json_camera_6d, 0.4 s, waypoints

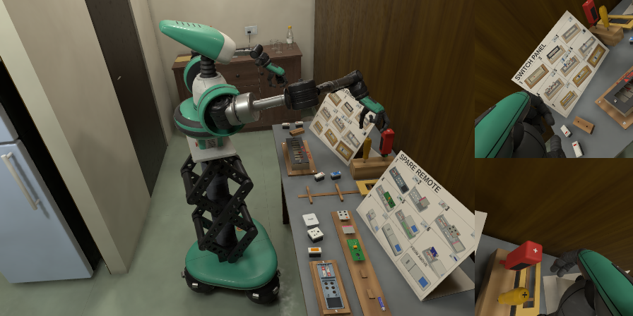R 565 -129 1393, 0 91 42, 88 20 -43, 67, tips 15 6 125, 23 88 125, 6 88 125, -10 40 66, -21 39 60. L 217 -374 1766, 10 82 56, -98 -1 19, 7, tips 17 -31 106, 18 -63 108, 7 -43 74, -10 -40 66, -21 -39 60. Base. Camera 993, -10 -82 -56
{"right": {"position": [0.565, -0.129, 1.393], "rotation": [0.477, -0.366, 0.799, 0.879, 0.201, -0.432], "gripper": 0.067, "thumb": [0.015, 0.006, 0.125], "index": [0.023, 0.088, 0.125], "middle": [0.006, 0.088, 0.125], "ring": [-0.010, 0.040, 0.066], "little": [-0.021, 0.039, 0.060]}, "left": {"position": [0.217, -0.374, 1.766], "rotation": [-0.165, 0.566, -0.807, -0.981, -0.013, 0.191], "gripper": 0.007, "thumb": [0.017, -0.031, 0.106], "index": [0.018, -0.063, 0.108], "middle": [0.007, -0.043, 0.074], "ring": [-0.010, -0.040, 0.066], "little": [-0.021, -0.039, 0.060]}, "base": [0.000, 0.000, 0.000]}

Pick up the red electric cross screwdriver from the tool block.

{"right": {"position": [0.633, -0.142, 1.395], "rotation": [0.066, -0.356, 0.932, 0.993, -0.068, -0.096], "gripper": 0.068, "thumb": [0.015, 0.006, 0.125], "index": [0.023, 0.089, 0.125], "middle": [0.006, 0.088, 0.125], "ring": [-0.010, 0.040, 0.067], "little": [-0.021, 0.039, 0.060]}, "left": {"position": [0.217, -0.374, 1.766], "rotation": [-0.165, 0.566, -0.808, -0.981, -0.013, 0.191], "gripper": 0.007, "thumb": [0.017, -0.031, 0.106], "index": [0.018, -0.063, 0.108], "middle": [0.007, -0.044, 0.074], "ring": [-0.010, -0.040, 0.066], "little": [-0.021, -0.039, 0.060]}, "base": [0.000, 0.000, 0.000]}
